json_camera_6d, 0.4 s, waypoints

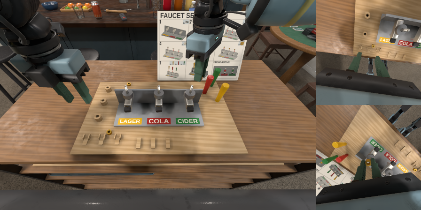R 126 -91 377, 10 68 73, -60 62 -50, 16. L -208 -19 328, 1 63 78, 100 5 -5, 40. Base. Head 0 51. Camera 435, 0 -63 -78
{"right": {"position": [0.126, -0.091, 0.377], "rotation": [0.791, 0.388, -0.472, -0.603, 0.622, -0.499], "gripper": 0.016}, "left": {"position": [-0.208, -0.019, 0.328], "rotation": [0.070, -0.778, 0.624, 0.998, 0.050, -0.049], "gripper": 0.040}, "base": [0.000, 0.000, 0.000], "head": [-0.001, 0.891]}

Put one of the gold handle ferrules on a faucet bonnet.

{"right": {"position": [0.113, -0.085, 0.388], "rotation": [0.816, 0.352, -0.459, -0.567, 0.641, -0.517], "gripper": 0.000}, "left": {"position": [-0.208, -0.019, 0.328], "rotation": [0.070, -0.777, 0.625, 0.997, 0.050, -0.050], "gripper": 0.040}, "base": [0.000, 0.000, 0.000], "head": [-0.001, 0.891]}
